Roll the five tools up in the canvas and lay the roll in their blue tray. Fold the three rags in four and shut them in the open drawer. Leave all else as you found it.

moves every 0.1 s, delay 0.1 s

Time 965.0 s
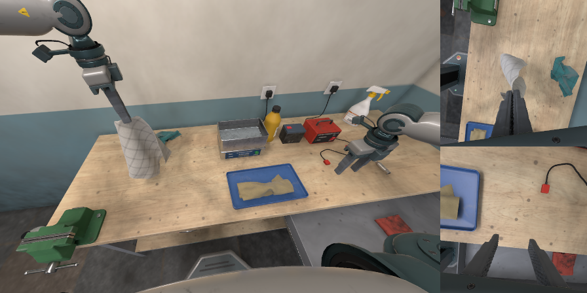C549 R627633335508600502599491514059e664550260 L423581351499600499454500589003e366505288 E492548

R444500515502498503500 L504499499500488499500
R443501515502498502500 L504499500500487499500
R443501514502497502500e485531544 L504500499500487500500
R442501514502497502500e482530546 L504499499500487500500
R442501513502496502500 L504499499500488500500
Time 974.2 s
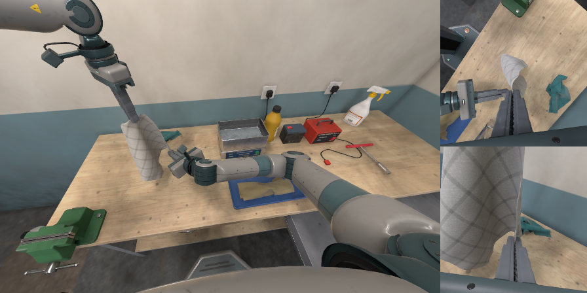C549 R444632358434541563570500572002e571618330 L428581351500600499420501560003e372499289 E492548

hold
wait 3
R506497500499497498500 L501501500501502500500
R512496502497494495500 L501502501502504499500
R518494505495491493500e524463520 L501504503502507498500
R521494506493489491500 L501505504503509497500
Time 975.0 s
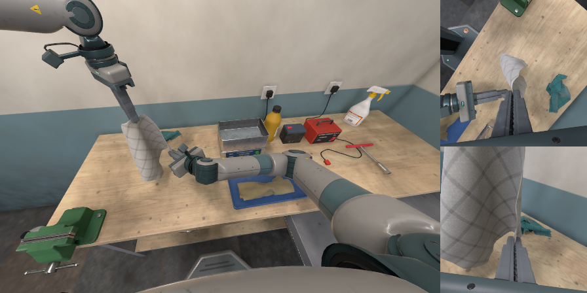C549 R445632359434543562568500573002e573616332 L428581351500600500421500562003e372500289 E492548

R524494507492488489500 L501506504503511497500
R525493507491486488500 L501507504503512497500
R526491508491486487500 L501508505503513497500
R527491508491485487500 L501508505503513497500
R526490508491486487500 L501509506504513497500
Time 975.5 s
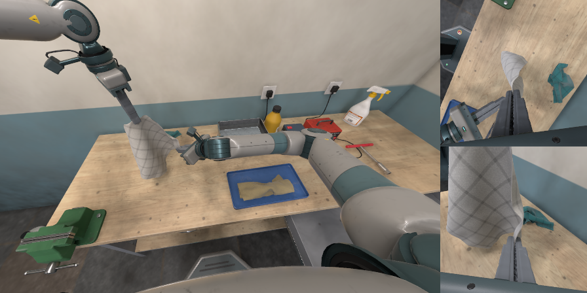C549 R454630362432558545554499584002e584596340 L428584354505600503432501573003e368504289 E492548

R525490508492486487500 L500509506504512497500
R523489508493487487500 L500509506504512497500
R521488507494488487500 L500509505503511497500
R521487506495489486500e499451508 L500509505503511497500e495511502
R521486506495489486500 L501509506504511497500e495511502
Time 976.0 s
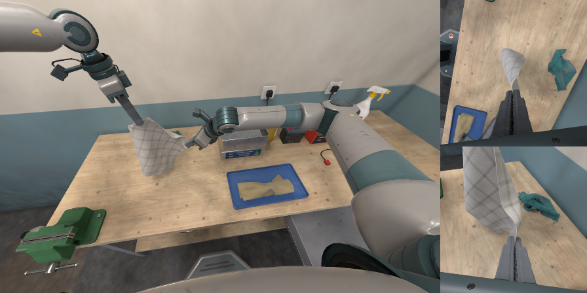C549 R463626365437573526538500592002e591573345 L428588356509599507444500583003e364510289 E492548

R520484507495488485500 L501510506504511496500e495512503
R519483506495488485500 L501511506504511497500
R518482507496488485500 L501511507504510496500
R518482506496489485500 L501512508504510497500
R517482506497489485500 L501512508504510497500
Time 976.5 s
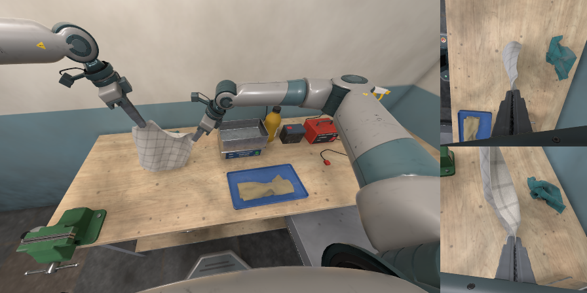C549 R472621369450586512523500597002e589556348 L428593359515598510458498591003e362514289 E492548

R515482506498489485500 L501512508504511497500
R513482506499489485500 L501512507504512497500
R511482506501490485500 L502512508504512497500
R510483507503490484500 L502514508505513498500
R509483508506490484500 L502516509507514498500
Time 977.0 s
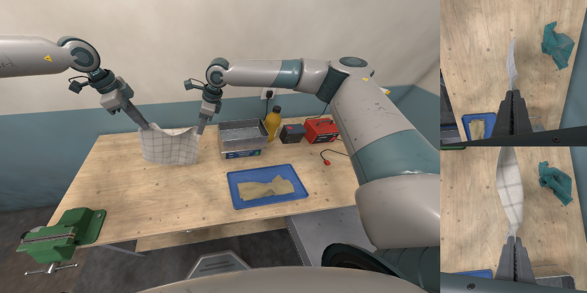C549 R478613372470595501506501600002e581546349 L428599363522597512474494596003e359521290 E492548

R508484508508490484500 L502518510508515498500
R507484507510491484500 L502518509508515499500
R506486507510492486500 L502515509508514499500
R505488505509493488500 L502512507507511500500
Re486486498 L502507504505507499500
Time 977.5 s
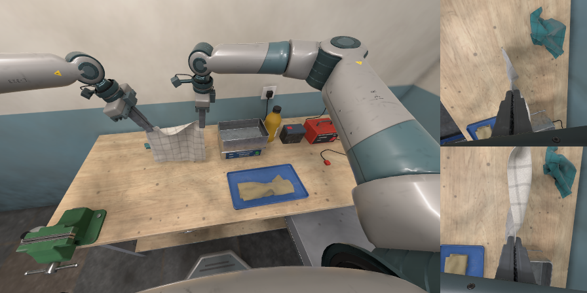C549 R481607375492599509491490599002e570536349 L429606368527595516494485599003e358528291 E492548

R503495501
R502498500501499499500
hold
hold
hold
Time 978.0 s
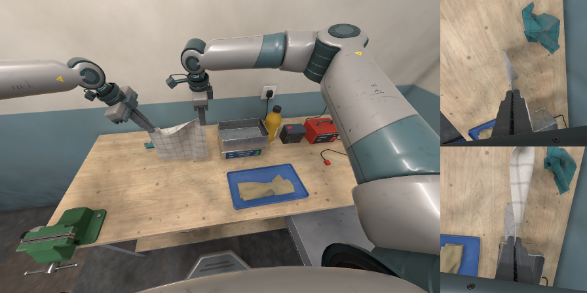C549 R482605376498599513487486598002e566531349 L429608369529594519500481598003e357530290 E492548

hold
hold
hold
hold
hold
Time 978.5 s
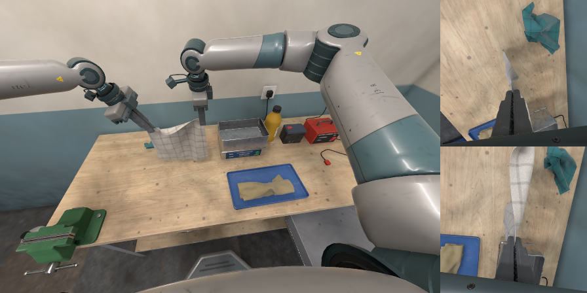C549 R482605376498599513486486598002e566531349 L429608369529594518500481598003e357530290 E492548

hold
hold
hold
hold
hold
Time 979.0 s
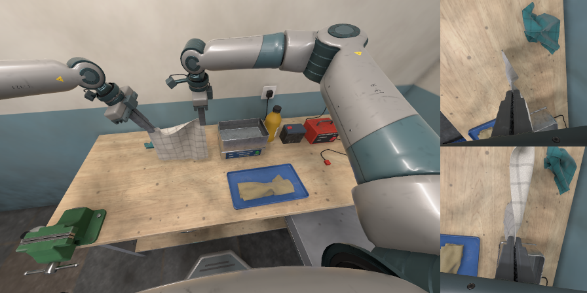C549 R482605376498599513486486598002e566531349 L429608369529594518500481598003e357530290 E492548

hold
R502503497501500501500 L502503498500502501500
R502508496502500501500 L502508497501503501500e502503504
R503514495503500501500 L502513496501504501500e502503504
R503517494504500500500 L501516494502504501500e500505502
R502519493504500500500 L501518493502505501500e499509502
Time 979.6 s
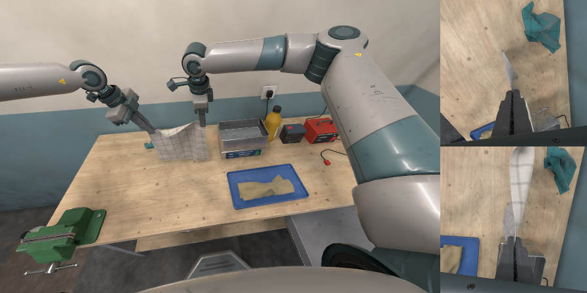C549 R482607376497599515487485598002e567532349 L429610368529594518503480598003e357531291 E492548

R502520491505499501500 L501520492502505501500
R502521490505499501500 L502520491501505501500
R503521488505500501500 L503520489501505502500
R504522485504500501500 L504520486501506503500
R505522481504500501500 L504521483500506503500
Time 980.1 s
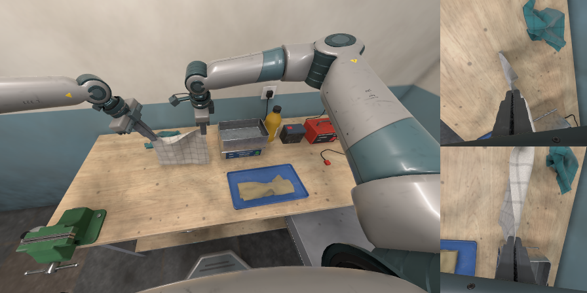C549 R482616373496598522486478597002e569536350 L429619366529594518510478597003e356534291 E492548

R505523477504500501500 L504522479500506503500
R505523475505500501500 L504523477500506503500
R505524473505500500500 L505524474500506504500
R504525471505500500500 L505524473500507504500e500507502
R505526470505500500500 L505524472500507505500e501505503
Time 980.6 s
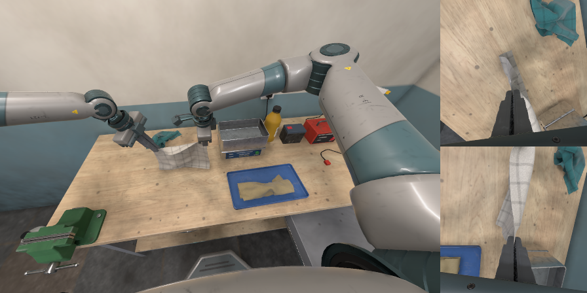C549 R484626364495596528487472595002e569541350 L430629358526595516519479596003e355538290 E492548

R505526470505500501500 L505524471500507505500e501505503
R505525471505500501500 L505524471500506505500e502507504
R505525471505500501500 L505524472500506505500e501508504
R505524472505500501500 L505524473500506505500e503509506
R505525472505500501500 L505524474499507505500
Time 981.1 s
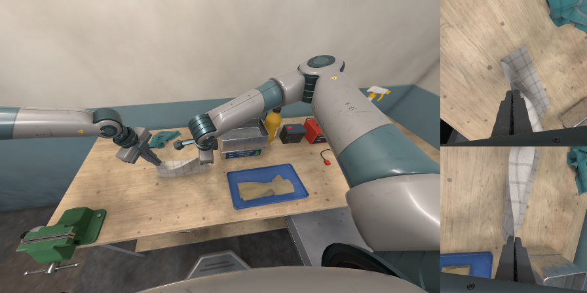C549 R485636353495594534487465593002e566548351 L432638347521597514528480594003e355540291 E492548

R505526472505500501500 L505525473499507505500
R506527472505500501500 L505525473498507505500
R505527471506500501500 L505527471498507505500e501522506
R505527471506500501500 L505526472498508505500e502527506
R505526471506500501500 L505526472498508506500e505525509
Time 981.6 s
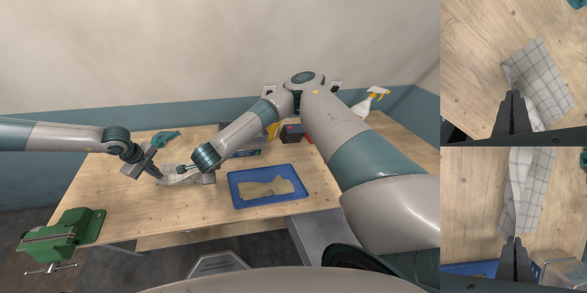C549 R487648341494591542488458590002e561558352 L433650336515598511539484591003e356545293 E492548

R505526472506500500500 L505525473498508506500e507519511
R505525473506500500500 L505524474498507506500e509514513
R505523475506500501500 L505522476498507505500e511514513
R504521477505500501500 L504521478498506505500
R504519480504500501500 L503519481497506504500e508519508
